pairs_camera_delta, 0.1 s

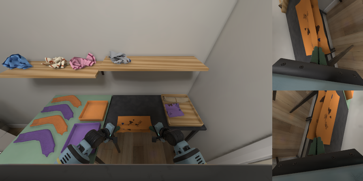R 110 276 665, -47 13 88, -42 -90 -9, 2. L -132 277 663, 43 11 90, -42 90 8, 2. Base. Head 0 42. Camera 680, 0 -74 -67

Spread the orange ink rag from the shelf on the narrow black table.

R: position x=+0 y=+4 z=-1 rotation rx=-0.3 ry=+0.2 rz=-0.1 grip=+2 | L: position x=+0 y=+4 z=-1 rotation rx=-0.4 ry=-0.5 rz=-0.2 grip=+2 | base forward=+0 left=+0 turn_left=+0.0
